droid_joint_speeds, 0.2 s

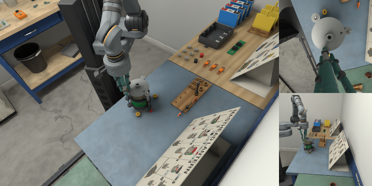R joints 8 78 20 103 -19 67 167, 237 -365 1019, 0 0 -100, 100 -2 0, 23. Torso joints 775. Base. Camera 512 -845 1667, -25 57 -78, 96 25 -12

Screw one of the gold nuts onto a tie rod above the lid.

[0.04, -0.05, -0.02, 0.03, 0.00, -0.01, -0.58, 0.72, 0.000, 0.000, 0.000, 0.00]
